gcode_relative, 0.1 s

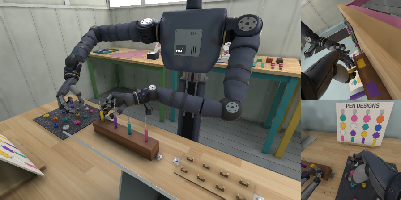R 508 -346 76, 7 59 -80, 98 -21 -7, 30, tips 15 24 124, 24 70 125, 6 69 125, -10 40 66, -21 39 60. L 493 -211 63, 97 -13 -22, 12 99 -4, 16, tips 15 -30 124, 24 -60 126, 6 -61 125, -10 -42 56, -22 -41 51. Base. Camera 885 204 407, -79 -41 -46, -45 89 -3

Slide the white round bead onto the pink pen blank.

T1 G91 G1 X-10.2 Y-6.6 Z-1.5 A-3.8 B0.1 C0.7 S30.0
T2 G91 G1 X-14.1 Y2.7 Z2.3 A0.3 B0.0 C0.0 S28.1
T2 M100 (ring) 0.0 0.1 1.7
T2 M100 (little) 0.5 1.0 2.2
